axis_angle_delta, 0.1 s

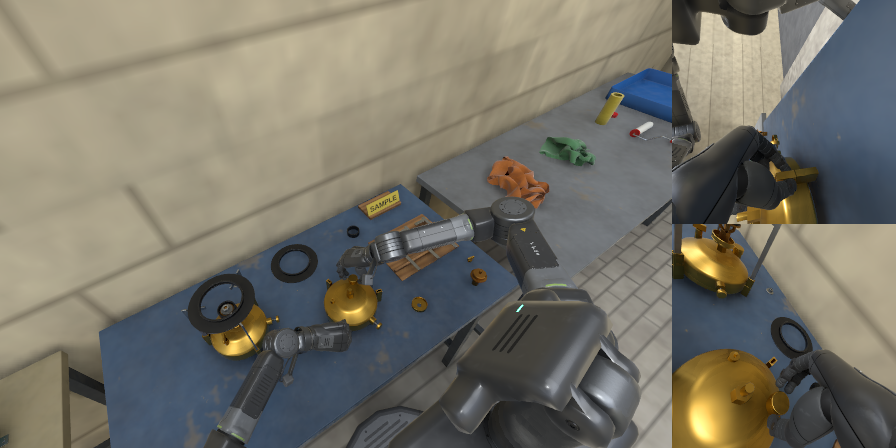R 488 -93 98, 0 0 -100, 87 49 0, 34, tips 15 22 124, 24 72 126, 7 72 125, -10 40 65, -21 39 57. L 380 19 49, 43 -57 -71, 76 65 -6, 0, tips 15 -37 125, 16 -58 125, 6 -45 63, -10 -42 56, -22 -42 51. Base. Camera 39 205 939, 59 -33 -74, -54 -84 -5

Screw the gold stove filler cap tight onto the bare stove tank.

right position: 0.0 -0.1 0.0; rotation: 0.00 0.00 1.00 17.0; thumb: 0.0 0.0 0.0; index: 0.0 -0.1 0.0; middle: 0.0 0.0 0.0; ring: 0.0 0.0 0.0; little: 0.0 0.0 0.1
left position: 0.0 0.0 0.0; gripper: 0.0; thumb: 0.1 -1.1 -0.4; index: 0.2 1.2 -0.4; middle: 0.0 0.0 0.0; ring: 0.0 0.0 0.0; little: 0.0 0.0 0.0
base: 0.0 0.0 0.0
